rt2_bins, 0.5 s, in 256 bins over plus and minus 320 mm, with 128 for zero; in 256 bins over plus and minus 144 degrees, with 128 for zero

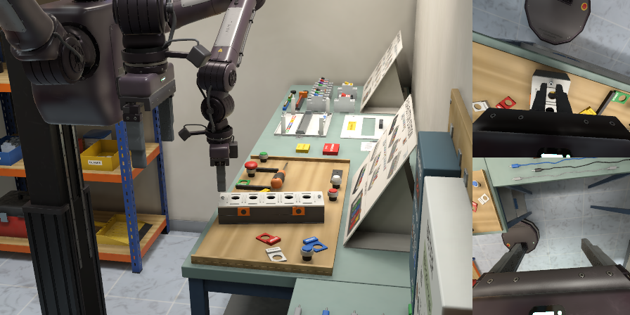R 380 -483 402, 0 0 -100, 0 -100 0, 110. L 329 58 101, 0 0 -100, -24 97 0, 16. Base. Camera 725 -1306 711, -24 91 -35, 97 24 -4

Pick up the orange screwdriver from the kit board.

0 128 128 133 128 128 128 0 128 128 133 128 128 128 219 128 128 128
